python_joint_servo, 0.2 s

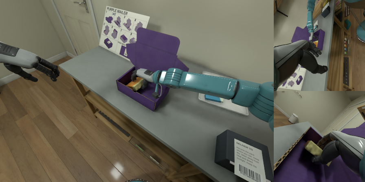R joints 83 31 -91 90 40 -21 38, 617 -3 846, 29 32 -90, 60 67 44, 44, tips 15 15 124, 21 74 125, 4 75 125. L joints 61 67 -22 106 105 -90 -52, 476 329 1010, 23 3 -97, -14 99 0, 50, tips 15 -15 124, 21 -79 126, 4 -80 125. Torso joints 223. Base. Head 0 49. Camera 182 0 1274, 66 0 -75, 0 -100 0
right.servo_j([1.454, 0.540, -1.590, 1.574, 0.702, -0.360, 0.660])
right.gripper.move(0.044)
right.move_thumb(0.015, 0.015, 0.124)
right.move_index(0.021, 0.074, 0.125)
right.move_middle(0.004, 0.075, 0.125)
left.servo_j([1.071, 1.163, -0.383, 1.845, 1.825, -1.566, -0.914])
left.gripper.move(0.050)
left.move_thumb(0.015, -0.015, 0.124)
left.move_index(0.021, -0.079, 0.126)
left.move_middle(0.004, -0.080, 0.125)
torso.move(0.223)
base.move(0.000, 0.000, 0.000)
head.move(0.000, 0.849)

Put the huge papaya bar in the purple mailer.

right.servo_j([1.429, 0.544, -1.581, 1.573, 0.679, -0.353, 0.660])
right.gripper.move(0.053)
right.move_thumb(0.015, 0.008, 0.124)
right.move_index(0.021, 0.079, 0.125)
right.move_middle(0.005, 0.080, 0.125)
